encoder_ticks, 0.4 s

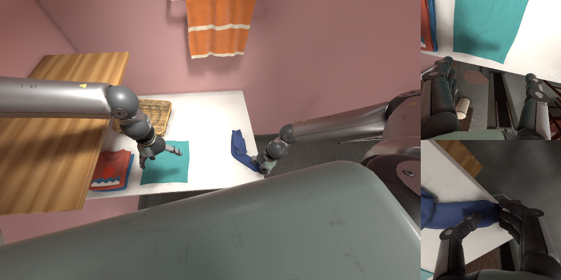R joints 68 65 -123 113 -39 -27 -92, 310 -337 18, 2 3 -100, -77 -64 -3, 30, tips 0 -25 145, 23 23 147, 0 23 146, -23 23 146. L joints 99 31 -114 125 -69 -5 -88, 391 126 229, 0 0 -100, 0 -100 0, 126, tips 0 76 145, 23 -74 147, 0 -74 147, -23 -74 147. Torso joints 890. Base. Camera 117 -16 798, 47 -11 -88, -24 -97 0
2819,2787,644,3329,1604,1746,996,30,0,-25,145,23,23,147,0,23,146,-23,23,146,3174,2400,747,3475,1258,1993,1047,126,0,76,145,23,-74,147,0,-74,147,-23,-74,147,890,0,0,2048

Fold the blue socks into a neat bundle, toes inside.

2816,2778,646,3323,1607,1745,1001,20,0,-19,146,23,15,147,0,17,147,-23,17,147,3175,2400,748,3475,1257,1995,1047,126,0,76,145,23,-74,147,0,-74,147,-23,-74,147,889,0,0,2048
